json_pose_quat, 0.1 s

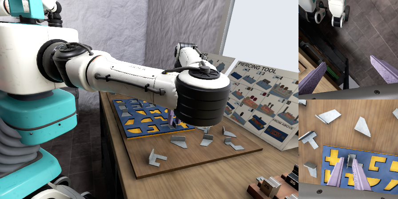R 329 -420 46, 3 3 -100, -77 64 0, 24. L 331 275 182, 0 1 -100, -31 95 0, 128. Base. Camera -229 -604 350, 82 44 -36, 50 -86 8
{"right": {"position": [0.329, -0.420, 0.046], "rotation": [0.022, -0.423, 0.906, 0.008], "gripper": 0.024}, "left": {"position": [0.331, 0.275, 0.182], "rotation": [0.002, -0.159, 0.987, 0.002], "gripper": 0.128}, "base": [0.000, 0.000, 0.000]}

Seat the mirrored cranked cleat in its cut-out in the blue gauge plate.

{"right": {"position": [0.329, -0.422, 0.058], "rotation": [0.023, -0.429, 0.903, 0.008]}}
